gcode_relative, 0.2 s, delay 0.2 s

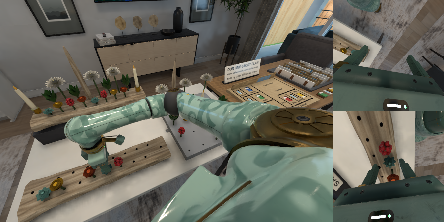R 434 -36 105, 1 1 -100, -94 33 0, 60. L 326 425 309, 0 0 -100, 0 100 0, 110. Base. Head -43 44. Camera 106 -55 607, 52 -49 -70, -68 -73 0

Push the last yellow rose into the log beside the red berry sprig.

T1 G91 G1 X-18.8 Y-43.3 Z0.7
